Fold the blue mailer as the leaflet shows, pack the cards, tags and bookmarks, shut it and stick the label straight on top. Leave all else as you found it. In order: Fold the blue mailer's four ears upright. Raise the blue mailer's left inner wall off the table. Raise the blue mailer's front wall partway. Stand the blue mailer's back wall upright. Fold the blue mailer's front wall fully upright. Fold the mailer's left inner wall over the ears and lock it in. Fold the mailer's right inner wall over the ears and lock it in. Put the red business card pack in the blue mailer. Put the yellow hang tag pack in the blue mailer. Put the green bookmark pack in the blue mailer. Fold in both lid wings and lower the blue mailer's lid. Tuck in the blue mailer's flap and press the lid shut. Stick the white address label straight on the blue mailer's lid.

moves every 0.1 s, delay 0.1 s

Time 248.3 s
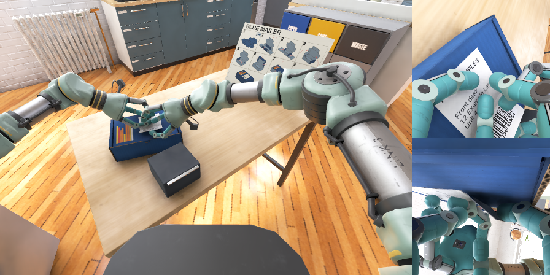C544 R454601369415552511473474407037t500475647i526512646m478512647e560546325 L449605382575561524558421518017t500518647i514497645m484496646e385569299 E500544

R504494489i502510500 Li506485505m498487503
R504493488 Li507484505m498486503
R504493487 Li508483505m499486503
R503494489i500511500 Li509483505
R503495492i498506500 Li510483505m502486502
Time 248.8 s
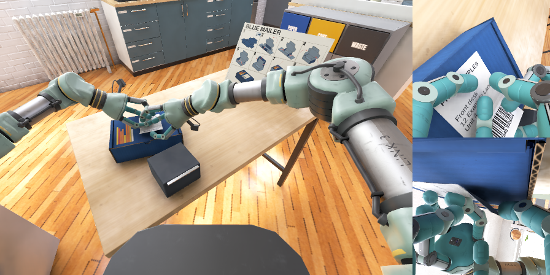C544 R455599365415552511473474407045t500471647i528518647m475514647e562543325 L449604382576561524558421518018t500518647i512494645m481494647e385569300 E500544

R502498498i498496500 Li511483505m502485502
Ri498494500 Lm502486501
Li511483505m502485501
Li512483505m503485501
Ri499499500 Li512482505
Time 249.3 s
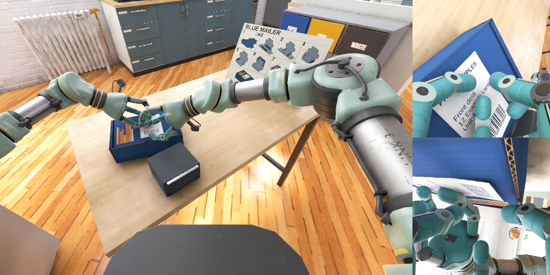C544 R456599365415552510473474407043t500471647i526515646m475514647e562543325 L449604382576561524558420518019t500518647i513492646m483492647e385569300 E500544

Li513482505
R500500501 Li513482505m504485501
Li514482505m504485500
hold
Li515482505m504485500
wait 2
R511486499 Li516481506
R523474499t500496500i504502500m496502500 L498509500
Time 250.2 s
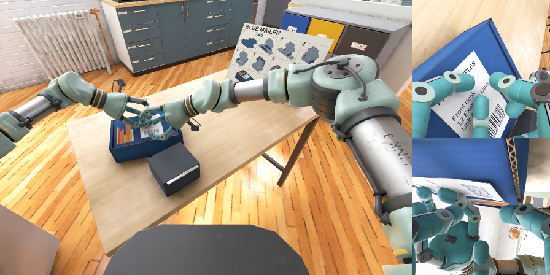C544 R456599365415552510473474407043t500471647i525515646m475514647e562543325 L449604382576561524558420518019t500518647i514492646m484491646e385569300 E500544

R535469503499499496500t500495500m496503500 L501500495
R540474508498498492500 L505491487i517481505
R544481515497498488500e513475492 L510489471
R548485519497498486500 L513493458i511486502m499491501
R551486520496498484500 L511501461i503491501m498500501
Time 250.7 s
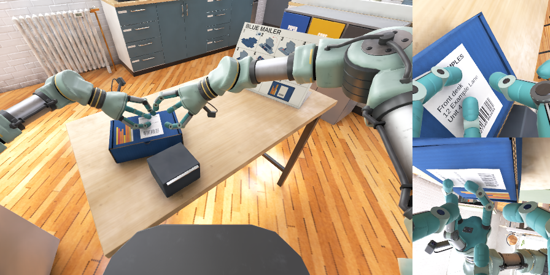C544 R471589367420560508472474407052t500466647i529517646m471517647e570532321 L452601376575562524559421518035t500518647i528482650m488478647e383568297 E500544

R553486520496497484500 L508508474i497496500m497511500
R553487521496497483500 L504513489i493498500m497513500
R550489521496497484500 L502515496i490499499
R535492514498498489500 L502513498i489498498m499505499
R518495506 Li490495499
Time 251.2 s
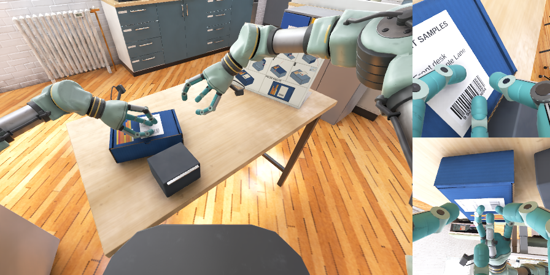C544 R493584377436577501470476408052t500466647i529517646m471517647e571524319 L454603369575561525559421517026t500518647i524490649m485489647e377569291 E500544

Li492492499
R502498499500500499500 L502503497i493491500
L502495497i494490500
L498486496t500504500i498488500m495496502
L481477491t500512500i509484500m488492501
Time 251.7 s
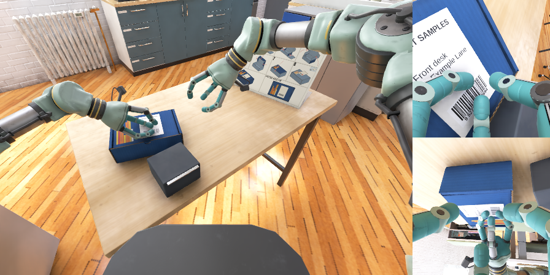C544 R496584378439579500469477408052t500466647i529517646m471517647e570523319 L454603368575561524559421518020t500518647i514489647m484491646e377569291 E500544

L461471486t500515499i516484499m487492500
L447468481t500511500i514498500
L442468479i508505500
R501499498 L441469479i503507500
L445471481
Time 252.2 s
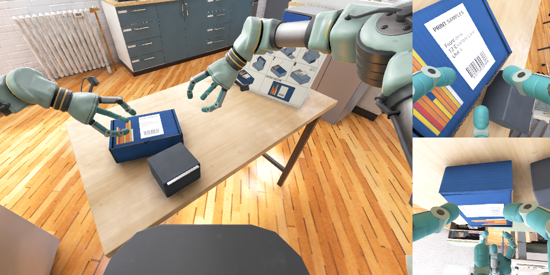C544 R496584378439579500469477408052t500466647i529517646m471517647e570523319 L436592362575562524559421519052t500534647i530480647m471483646e370564282 E500544

L462479486i500502500
hold
hold
hold
L501498499
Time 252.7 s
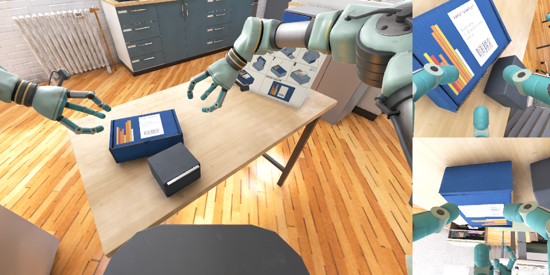C544 R496584378439579500469477408052t500466647i529517646m471517647e570523319 L423586358575562524559421519052t500534647i530483647m471483646e366560275 E500544

hold
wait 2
R501498497
hold
hold
R502499498
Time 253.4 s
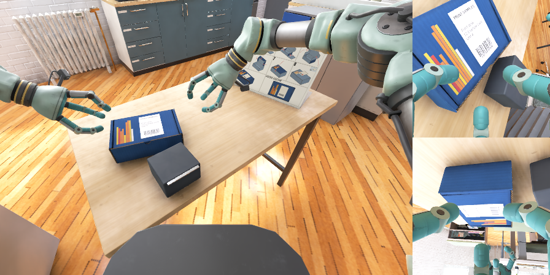C544 R496584378439579500469477408052t500466647i529517646m471517647e570523318 L423585358575562524559421519052t500534647i530483647m471483646e366560275 E500544

hold
hold
hold
hold
hold
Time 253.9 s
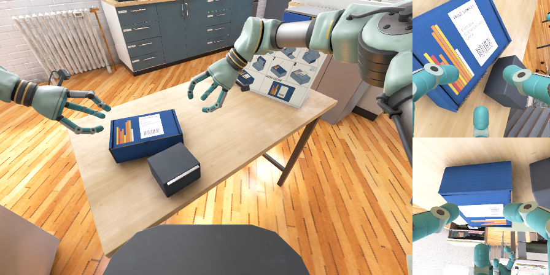C544 R496584377439579500469477408052t500466647i529517646m471517647e570523318 L423585358575562524559421519052t500534647i530483647m471483646e366560275 E500544

hold
hold
hold
hold
hold
